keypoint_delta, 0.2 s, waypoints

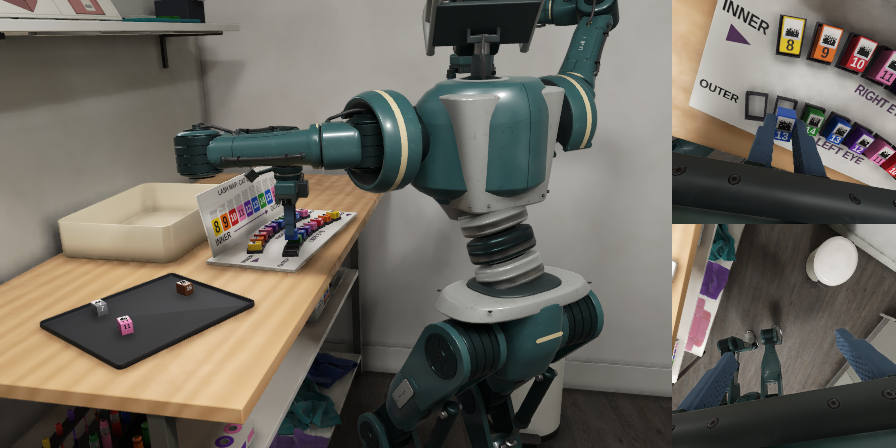R 350 179 1650, 0 100 0, 89 0 46, 110. L -122 429 1376, -1 100 0, 7 0 100, 19. Base. Camera 1314, -1 29 96, 100 4 0

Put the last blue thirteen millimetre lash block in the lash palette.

R500500500 L500504500500500496500500504 B500500500
